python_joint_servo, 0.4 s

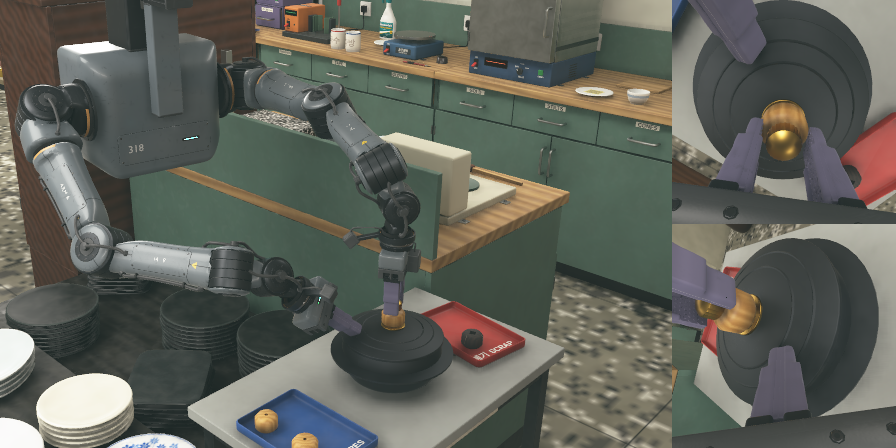R joints 49 5 -39 60 -58 -21 -103, 635 98 125, 28 72 -63, 50 -67 -55, 0. L joints 94 3 -119 30 -79 27 156, 663 177 167, -1 0 -100, -61 80 1, 39. Torso joints 406. Base. Camera 1699 -789 921, -72 57 -39, 62 79 1
right.servo_j([0.863, 0.087, -0.689, 1.053, -1.004, -0.363, -1.791])
right.gripper.move(0.000)
left.servo_j([1.649, 0.046, -2.076, 0.529, -1.385, 0.470, 2.726])
left.gripper.move(0.039)
torso.move(0.406)
base.move(0.000, 0.000, 0.000)

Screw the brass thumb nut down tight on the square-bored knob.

right.servo_j([0.859, 0.085, -0.697, 1.044, -0.997, -0.369, -1.796])
right.gripper.move(0.001)
left.servo_j([1.644, 0.050, -2.050, 0.522, -1.398, 0.447, 2.788])
left.gripper.move(0.000)
